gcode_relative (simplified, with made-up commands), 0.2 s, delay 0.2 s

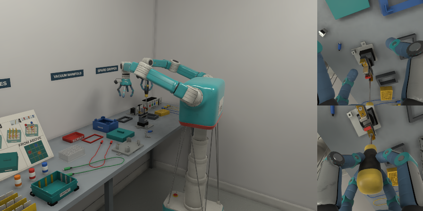R 468 -27 1150, -1 2 -100, 26 -96 -3, 26, tips 0 -19 122, 20 0 122, 0 20 122, -19 0 122. L 553 156 1128, 0 1 -100, 94 35 0, 64, tips 0 39 123, 96 0 109, 0 -39 123, -96 0 109. Base. Camera -329 1670 1549, 36 -89 -27, -92 -39 4

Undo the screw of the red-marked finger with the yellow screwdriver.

T1 G91 G1 X0.4 Y-0.3 Z-0.4 A0.0 B0.0 C-25.6 S11.4
T2 G91 G1 X0.0 Y0.0 Z0.0 A0.0 B0.0 C0.0 S64.2
